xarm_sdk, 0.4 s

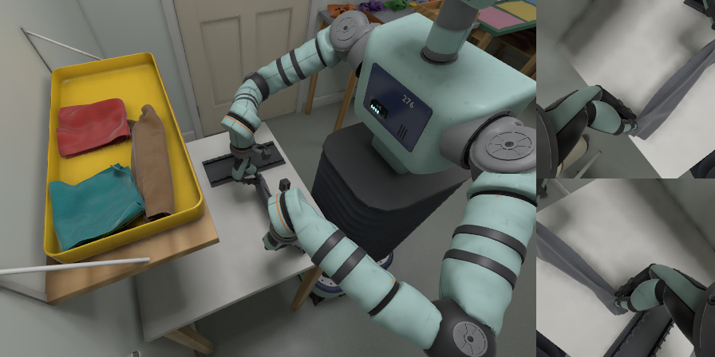R 413 -83 92, -59 6 -80, 81 4 -59, 0, tips 13 33 105, 19 42 106, 5 42 106. L 412 112 92, -59 -7 -80, -80 4 59, 0, tips 12 -31 105, 18 -42 105, 4 -41 105. Base. Camera 583 335 709, -26 -53 -80, -91 41 3
right.set_servo_cartesian([412.9, -83.5, 92.1, -143.7, -4.1, 89.5])
right.set_gripper_position(0)
right.move_thumb(12.6, 32.8, 105.2)
right.move_index(19.4, 42.4, 105.6)
right.move_middle(4.5, 42.3, 105.9)
left.set_servo_cartesian([412.0, 112.4, 92.2, 143.4, -4.3, -89.4])
left.set_gripper_position(0)
left.move_thumb(12.4, -30.7, 105.3)
left.move_index(18.3, -41.7, 105.4)
left.move_middle(4.3, -41.3, 105.4)
base.move(0.0, 0.0, 0.0)

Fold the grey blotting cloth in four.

right.set_servo_cartesian([440.2, -83.2, 75.6, -144.0, -4.1, 89.5])
right.move_thumb(15.6, 56.3, 95.2)
right.move_index(15.7, 27.1, 98.2)
right.move_middle(4.3, 33.8, 101.3)
left.set_servo_cartesian([439.6, 112.6, 75.6, 143.7, -4.3, -89.4])
left.set_gripper_position(5)
left.move_thumb(15.6, -55.3, 94.5)
left.move_index(15.6, -25.9, 97.4)
left.move_middle(4.4, -34.7, 101.8)
base.move(-0.2, 0.0, 0.0)
